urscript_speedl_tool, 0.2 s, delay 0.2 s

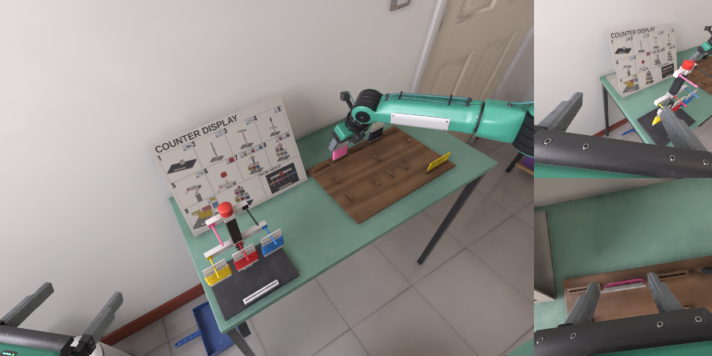R 185 651 728, -20 92 35, 87 0 49, 68. L -342 415 154, 8 40 91, 99 9 -13, 110. Base. Camera 1515, -8 74 67, 99 11 0

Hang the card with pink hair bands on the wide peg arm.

speedl(in_tool([0.001, 0.001, 0.002, -0.01, 0.00, 0.02]), a=5) # right
rq_move(112) # right
speedl(in_tool([0.000, 0.000, 0.000, 0.00, 0.00, 0.00]), a=5) # left
rq_move(0) # left
set_base([0.000, 0.000, 0.00])
